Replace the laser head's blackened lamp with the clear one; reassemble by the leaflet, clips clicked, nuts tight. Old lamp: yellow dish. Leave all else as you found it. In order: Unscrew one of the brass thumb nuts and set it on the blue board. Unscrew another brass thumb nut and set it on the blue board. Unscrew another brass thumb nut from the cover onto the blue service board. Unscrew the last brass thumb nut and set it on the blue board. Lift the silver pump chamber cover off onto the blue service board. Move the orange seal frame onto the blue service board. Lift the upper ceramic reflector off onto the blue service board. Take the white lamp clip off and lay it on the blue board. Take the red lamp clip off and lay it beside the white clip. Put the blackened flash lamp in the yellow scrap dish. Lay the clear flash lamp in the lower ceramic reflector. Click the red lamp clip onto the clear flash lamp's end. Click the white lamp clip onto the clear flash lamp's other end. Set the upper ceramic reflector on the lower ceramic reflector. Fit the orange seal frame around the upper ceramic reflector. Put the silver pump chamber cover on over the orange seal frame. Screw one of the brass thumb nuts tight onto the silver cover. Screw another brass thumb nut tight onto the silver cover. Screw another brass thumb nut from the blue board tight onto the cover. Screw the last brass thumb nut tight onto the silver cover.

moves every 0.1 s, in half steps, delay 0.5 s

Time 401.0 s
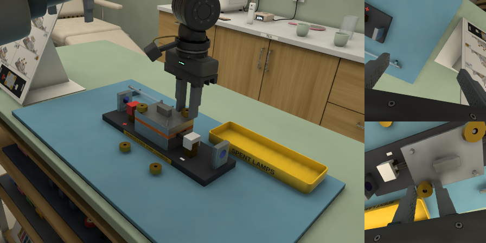C528 R507581407500600500436500577030e511495348 L434544453500600500413500549110e380473418

R500500500500488500500
R500500500500448500500
R500498500500406500500
R498498500500378500500e489474502
R498498500500370500500
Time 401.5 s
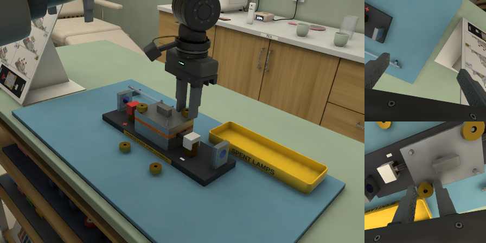C528 R507581406500600500437500578030e511495348 L434544453500600500413500549110e380473418

R500498500500368500490
R500498500500366500500
R500498500500366500500
R500498500500368500500e498494500
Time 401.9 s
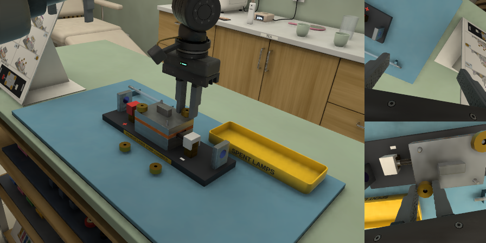C528 R507581407500600500411500545024e510493348 L434544453500600500413500549110e380473418

R500498500500366500500e502504500
R500498500500366500500
R500498500500366500500e500500500
R500498500500366500500
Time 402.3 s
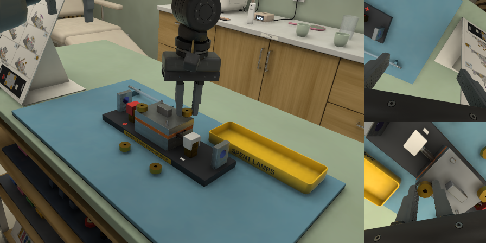C528 R507581407500600500404500470024e509490348 L434544453500600500413500549110e380473418

R500498500500368500500e502504498
R500498500500366500500
R500498500500366500500e500502502
R500498500500366500500e500500500
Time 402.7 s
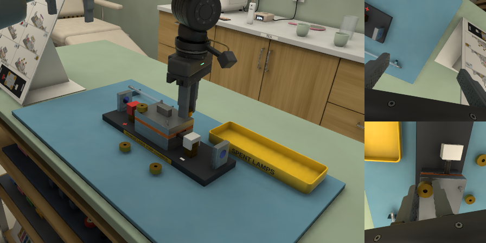C528 R507581407500600500463500407024e508489348 L435544453500600500413500549110e380473418

R500498500500366500500
R500498500500368500500e500498498
R500498500500368500500e505506497
R500498500500368500500
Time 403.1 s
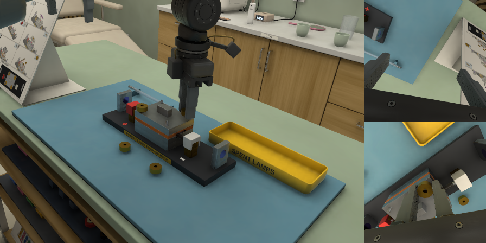C528 R507581407500600500549500413024e508489349 L434544453500600500413500549110e380473418

R500498500500366500500e502502498
R500498500500366500500
R500498500500366500500e503502496
R500498500500368500500
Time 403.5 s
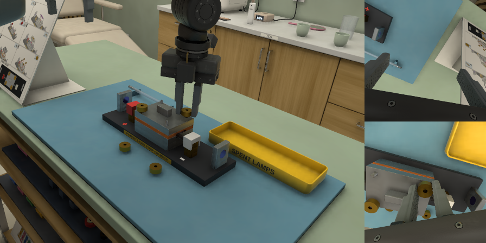C528 R507581407500600500599500483024e508488349 L434544453500600500413500549110e380473418

R500498500500368500500
R500498500500374500500
R500498500500416500500
R500498500500462500500
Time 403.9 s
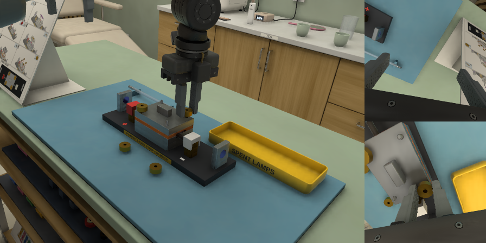C528 R507581407500600500567500574024e508488349 L435544453500600500413500549110e380473418

hold
hold
R500498500500502500510
R500498500500512500506
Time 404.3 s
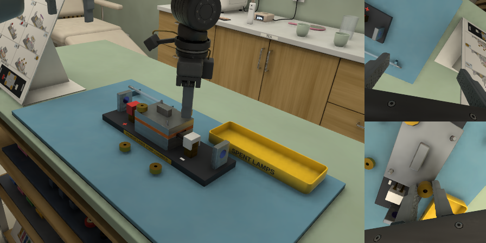C528 R507581407500600500498500600024e507486349 L434544453500600500413500549110e380473418

R498498500500552500500
R498500498500594500500
R500502498500622500500
R500502500500630500500
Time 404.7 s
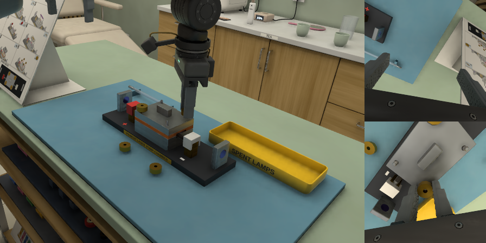C528 R507581407500600500481500598024e506485349 L435544453500600500413500549110e380473418

R500500500500634500500
R500500500500634500500
R500500500500634500500e507512497
R500500500500634500500
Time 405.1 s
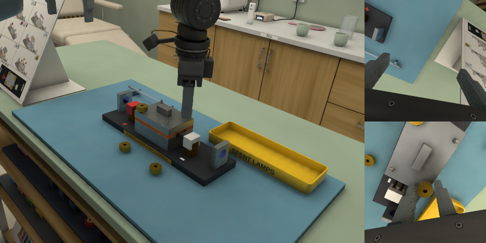C528 R507580407500600500512500599030e507487349 L434544453500600500413500549110e380473418

R500498500500634498500e498496502
R498500500500634500500
R498500500500632500500e498494500
R500500500500634500500e500500500
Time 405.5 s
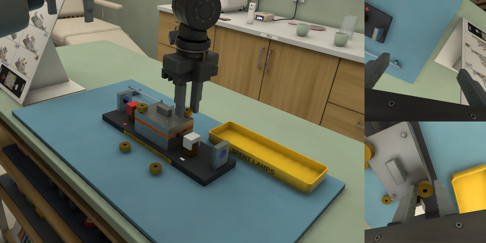C528 R507581406500600500590500544030e510493348 L434544453500600500413500549110e380473418

R500498498500634500500e498492502
R498500500500626500500
R500498500500584500500
R500500500
